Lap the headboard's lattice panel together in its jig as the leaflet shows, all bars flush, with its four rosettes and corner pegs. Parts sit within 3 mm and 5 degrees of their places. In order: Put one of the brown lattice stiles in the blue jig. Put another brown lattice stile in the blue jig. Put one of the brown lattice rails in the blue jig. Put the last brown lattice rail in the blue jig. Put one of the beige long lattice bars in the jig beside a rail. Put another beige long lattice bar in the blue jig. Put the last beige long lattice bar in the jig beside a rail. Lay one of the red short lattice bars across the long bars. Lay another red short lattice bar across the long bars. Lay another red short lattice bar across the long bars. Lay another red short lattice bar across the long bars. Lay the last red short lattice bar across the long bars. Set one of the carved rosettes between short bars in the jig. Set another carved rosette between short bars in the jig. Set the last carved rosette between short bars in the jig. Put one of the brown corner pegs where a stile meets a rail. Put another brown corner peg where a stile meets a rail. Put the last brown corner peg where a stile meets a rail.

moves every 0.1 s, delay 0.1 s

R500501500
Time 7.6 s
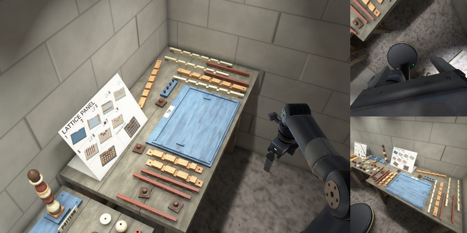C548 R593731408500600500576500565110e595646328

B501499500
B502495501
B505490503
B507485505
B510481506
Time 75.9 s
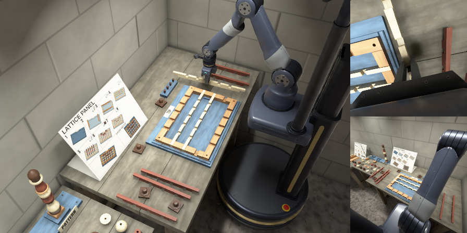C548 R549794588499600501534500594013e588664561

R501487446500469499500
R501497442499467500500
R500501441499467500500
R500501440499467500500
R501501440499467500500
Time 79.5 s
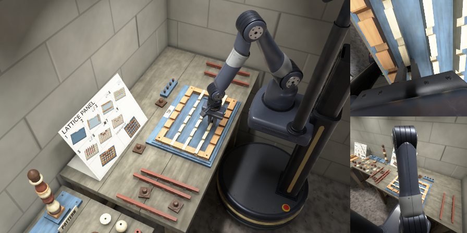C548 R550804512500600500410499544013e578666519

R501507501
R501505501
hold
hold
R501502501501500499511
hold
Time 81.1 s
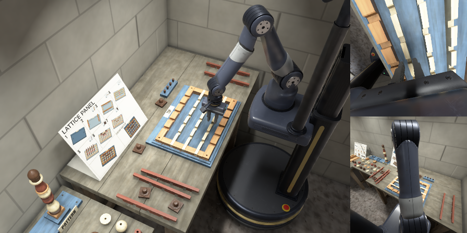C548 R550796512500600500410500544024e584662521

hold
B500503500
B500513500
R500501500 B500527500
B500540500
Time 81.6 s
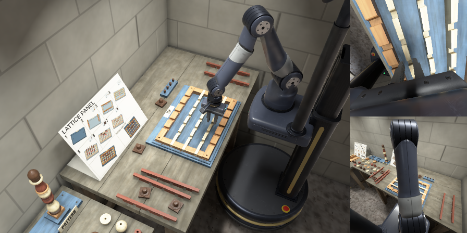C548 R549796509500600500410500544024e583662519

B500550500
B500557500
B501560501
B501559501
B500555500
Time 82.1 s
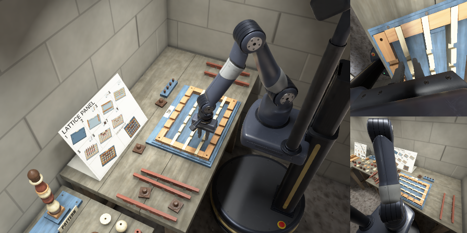C548 R534796480500600500410500544024e568662488

B500546500
B500536500
B500524500
hold
hold
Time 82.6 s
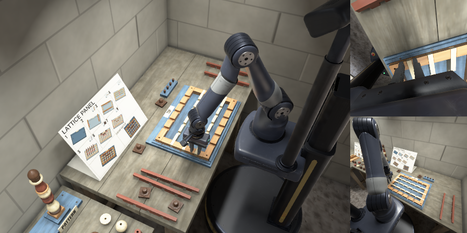C548 R526796464500600500410500544024e561661473

hold
hold
hold
hold
hold
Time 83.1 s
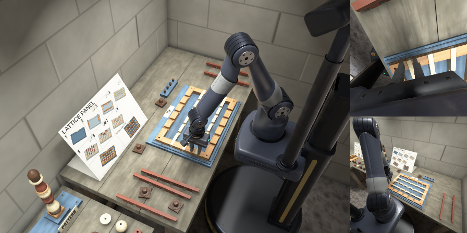C548 R527796465500600500410500544024e561662473

R499497499500502500500
R496494496500507500500
R487495488500518500500
R478497481500529501500
R473499476500536500500
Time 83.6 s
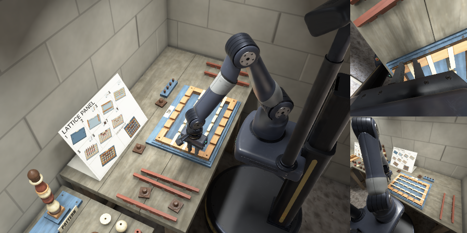C548 R521794460500600500424500566024e561662471

R471500474499539500504
R470501474499541501500
R470501474500541501500
R471501474500540500500
R471502474500539500500
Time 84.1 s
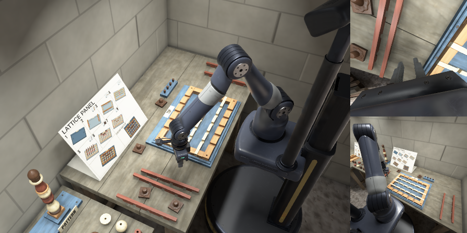C548 R506793446500600500482500598028e555668465

R472509475500538501500
R475518478500534501500
R485520486499522501500
R493517493499511501500
R498509498500504501500
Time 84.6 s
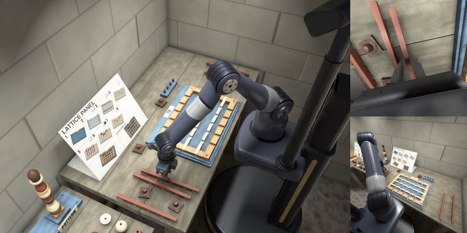C548 R494801435500600500539500592028e545680457

R500503500500501500500
hold
hold
hold
R502507500
R502513500
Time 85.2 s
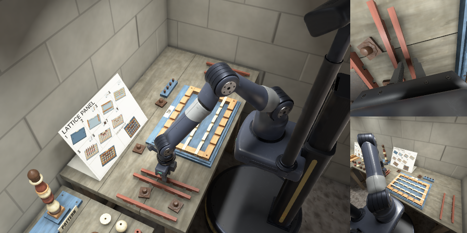C548 R494802435500600500540500592028e545680457

R502515500
R501512501
R501509501
R501506501
hold
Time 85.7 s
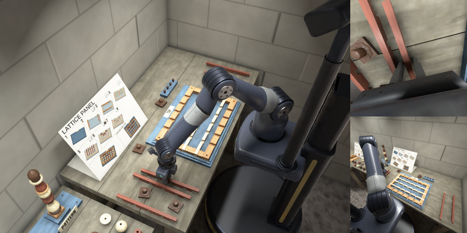C548 R494808435500600500540500592028e542684456

R501501500
R501500500500500500472
hold
hold
hold
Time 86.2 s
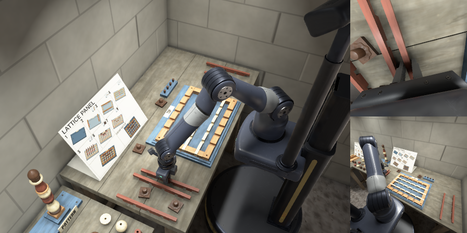C548 R494809435500600500540500592014e542685455

hold
hold
R501492502
R502481505
R506469514
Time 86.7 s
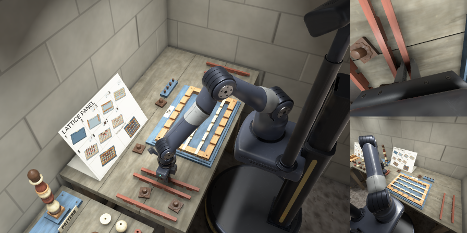C548 R494805435500600500540500592013e544682457

R510464524500501500500
R515472535
R518485542
R519494545
R519499546500501500500
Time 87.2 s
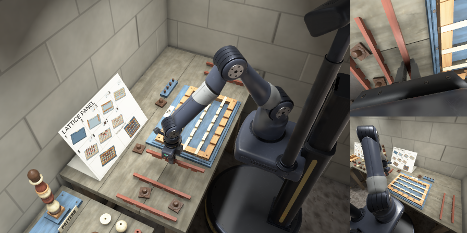C548 R501792452500600500540500591013e552670466

R519501546
R519501546
R519500545501501500500
R520500546
R520501547
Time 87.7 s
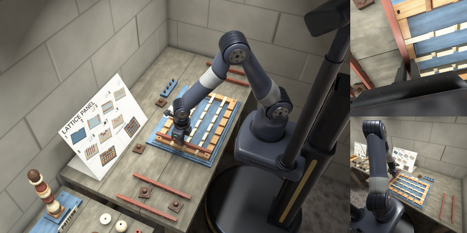C548 R511792477499600500542500591013e556664480

R519501547
R519501545500501499500
R519501544
R516505537501501500500
R512509528
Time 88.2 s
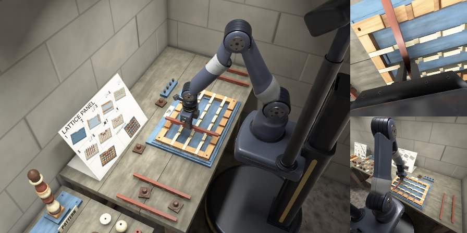C548 R521793502500600500543500590013e561661494

R507512516
R503512507
R501508502
hold
hold
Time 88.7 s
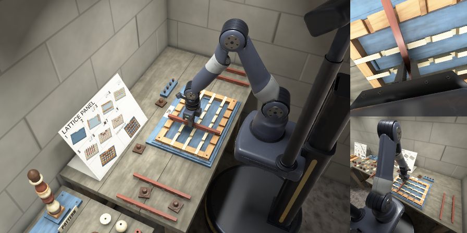C548 R523797509500600501543500590013e558664499

R501500500
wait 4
R501505501
R501509501
R501510501
R501508500
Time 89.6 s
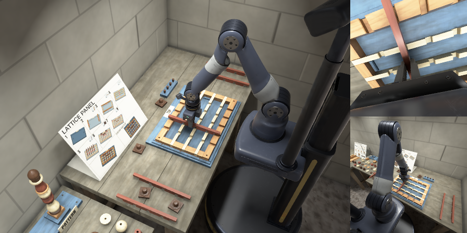C548 R523799509500600501543500590013e557665499

R501507500
R501506500
R501506500
R501506500
R501509500
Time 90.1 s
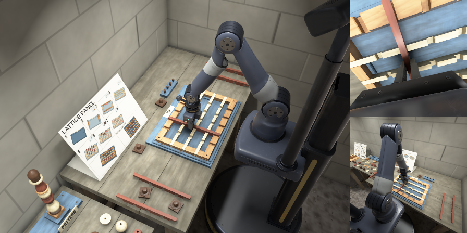C548 R523802509500600500543500590013e555667500

R500508500
R501505500
hold
hold
R501502500499500498511
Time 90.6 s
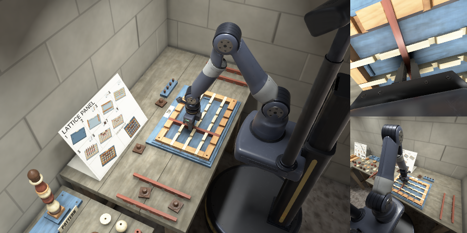C548 R523805509499600501543500590013e553668501

hold
hold
hold
R501499500
R501492500
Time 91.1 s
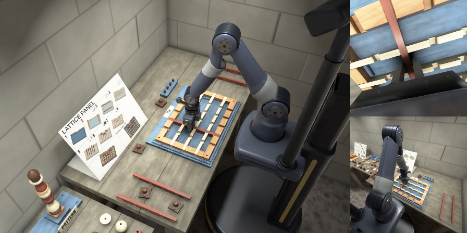C548 R523805509501600500543500590024e552669501

R500484500
R498476495
R495472488
R489480476
R484493465500500500508
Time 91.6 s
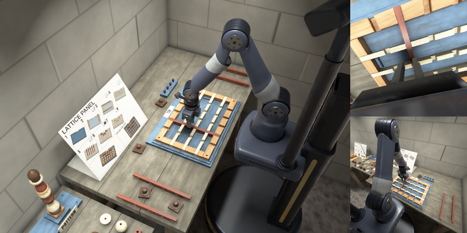C548 R521793503501600500543500590024e560662495

R480500457
R478501454
R478501453500500501500
R478501454
R478501453
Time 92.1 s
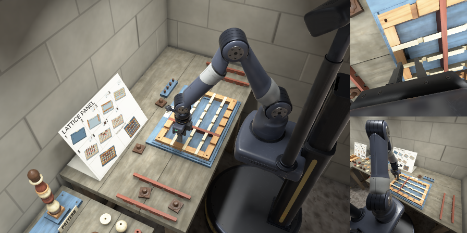C548 R510793480500600501543499590032e556664484

R478501453
R478501454
R478501454
R478500454
R478500453
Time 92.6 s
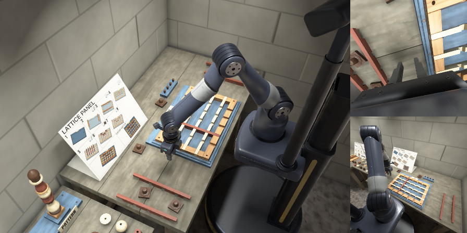C548 R498793454500600501543499590032e551670470

R478501453
R479503456
R483510463
R487518472
R493520484499500501500
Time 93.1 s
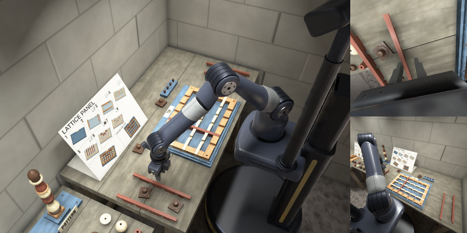C548 R486797429500600501543499590032e543683455

R497517494
R500510499
hold
hold
hold
hold
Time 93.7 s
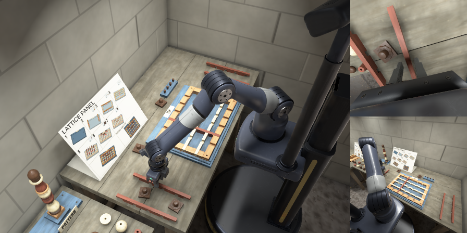C548 R485802428500600500543500590032e542686454

hold
R500507500
R500513500
R501514500
R501512500
R501509501
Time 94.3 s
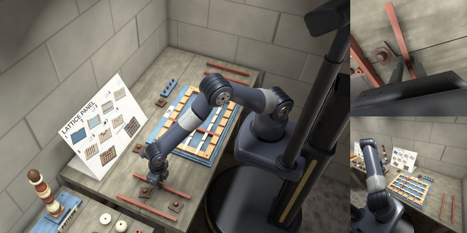C548 R485806427500600500543500590032e540689453

R501506501
hold
hold
R501500500500500500468
hold
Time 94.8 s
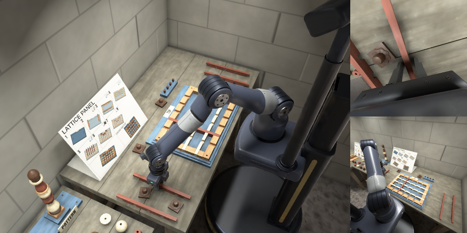C548 R485809428500600500543500590032e539690452

hold
hold
hold
hold
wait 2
R501492502
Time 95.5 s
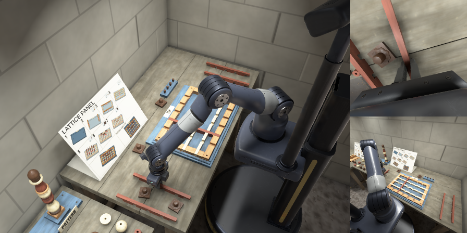C548 R485808427500600500543500590013e539690452

R503482505
R508472515
R513467525
R518477536
R522490544
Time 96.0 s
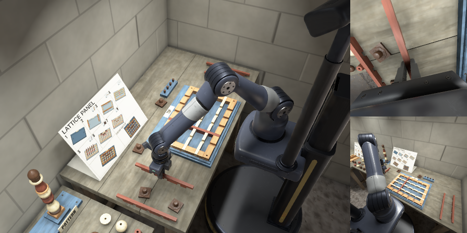C548 R490795438499600500543500590013e546678460

R523497548
R523499548
R524501549
R524501549
R524500549
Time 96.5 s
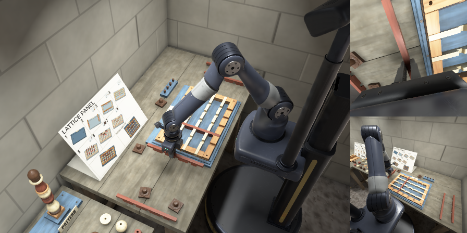C548 R503795465500600500543500590013e551668474

R524500547
R524501547
R523501546
R519502540
R515504530
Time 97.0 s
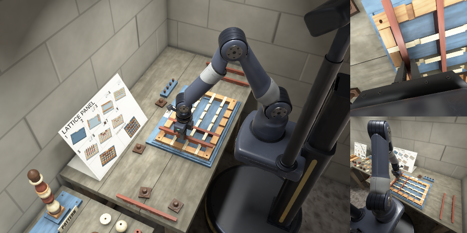C548 R514795489499600500543501590013e556664488

R509506518
R504507508
R501505502
hold
hold
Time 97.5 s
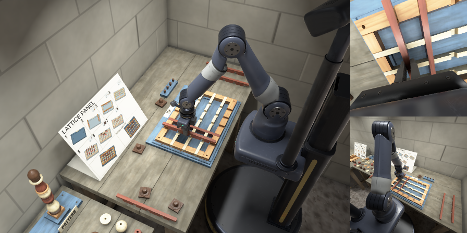C548 R517797494500600500543500590013e556665491

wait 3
R501505500
R501509500
R501510500
R500508500
R501506500
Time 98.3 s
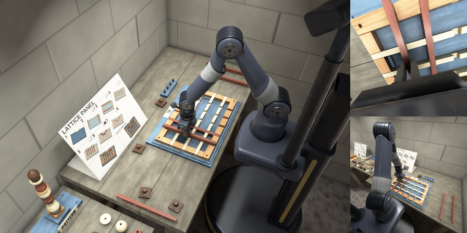C548 R517800494500600500543500590013e553666491

R501506500
R501506500
R500506500
R501507500
R501507500
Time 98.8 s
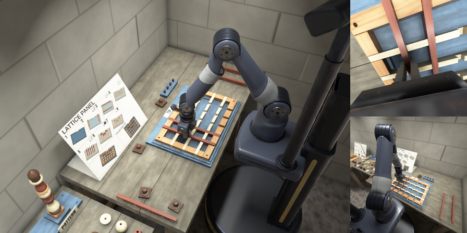C548 R517803494500600500543500590013e551668491

hold
hold
R501502501499500500511
hold
hold
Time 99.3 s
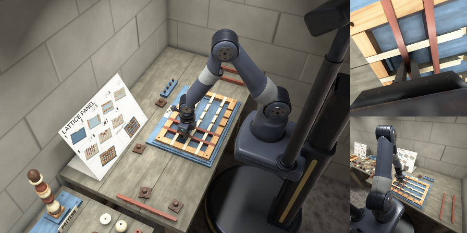C548 R517805494500600500543500590017e550669491

hold
R500499500
R500492500
R500484499
R499476495
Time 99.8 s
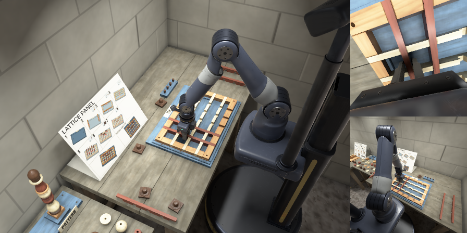C548 R516803494500600499543501590024e551669491

R495472488
R488480476
R482493465500500500508
R478500458
R477501454
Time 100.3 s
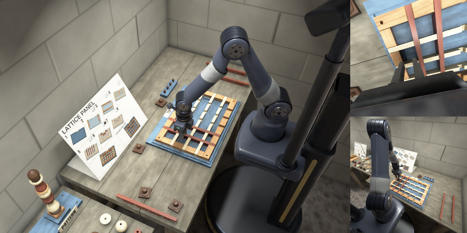C548 R511793484500600500543500590027e557664484

R477501453500500500500
R477501454
R476501453
R476501453500499501500
R476501453
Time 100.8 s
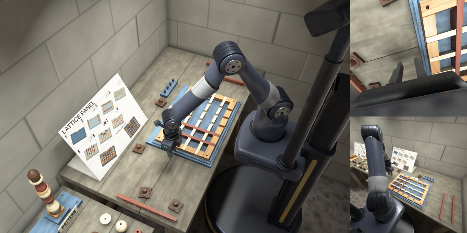C548 R498793458500600500543500590032e550670470

R476501453
R476500454499499500500
R476500454
R477501454
R477501454
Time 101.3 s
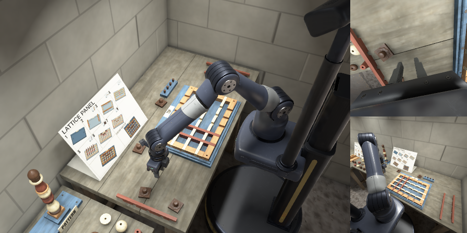C548 R483793429500600500542500591032e543684454

R477500455
R477502456
R481511462
R486519472
R491520484
